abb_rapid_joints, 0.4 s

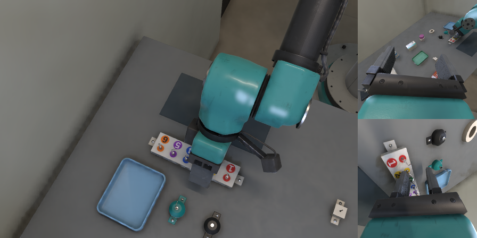R joints -19 75 54 -23 30 91, 870 62 40, 42 25 -87, 74 46 49, 39. L joints 4 12 138 -3 -45 135, 560 335 293, 97 -7 -25, -17 -89 -42, 94. Camera 968 188 656, -17 -35 -92, -83 55 -6
T_ROB_R: MoveAbsJ [-19.4,75.3,53.7,-22.9,30.3,91.2], vmax, fine, tool0;
T_ROB_R: g_MoveTo 38.7;
T_ROB_L: MoveAbsJ [3.6,12.0,137.7,-3.5,-45.0,135.2], vmax, fine, tool0;
T_ROB_L: g_MoveTo 94.0;

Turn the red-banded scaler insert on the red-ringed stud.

T_ROB_R: MoveAbsJ [-22.2,74.9,57.8,-26.9,26.2,97.9], vmax, fine, tool0;
T_ROB_R: g_MoveTo 35.7;
T_ROB_L: MoveAbsJ [3.6,12.0,137.7,-3.5,-45.0,135.3], vmax, fine, tool0;
